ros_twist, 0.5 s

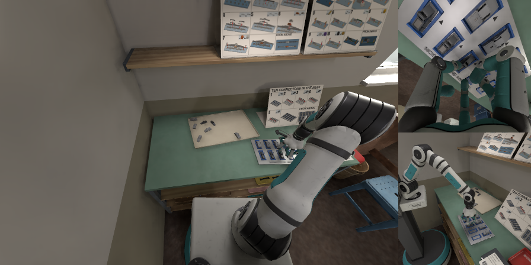R 480 -356 67, 0 0 -100, -2 -100 0, 33, tips 0 -24 146, 25 -8 108, 14 20 146, -14 20 146, -25 -9 108. Base. Camera 19 186 794, 64 1 -77, 1 -100 0

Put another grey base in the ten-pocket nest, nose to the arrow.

twist: {linear: {x: 0.001, y: -0.002, z: -0.054}, angular: {x: 0.00, y: 0.00, z: 0.00}}
gripper: {position: 0.033}
thumb: {thumb_x: 0.000, thumb_y: 0.000, thumb_z: 0.000}
index: {index_x: 0.000, index_y: 0.000, index_z: 0.000}
middle: {middle_x: 0.000, middle_y: 0.000, middle_z: 0.000}
ring: {ring_x: 0.000, ring_y: 0.000, ring_z: 0.000}
little: {little_x: 0.000, little_y: 0.000, little_z: 0.000}
cmd_vel: {linear: {x: 0.000, y: 0.000}, angular: {z: 0.000}}
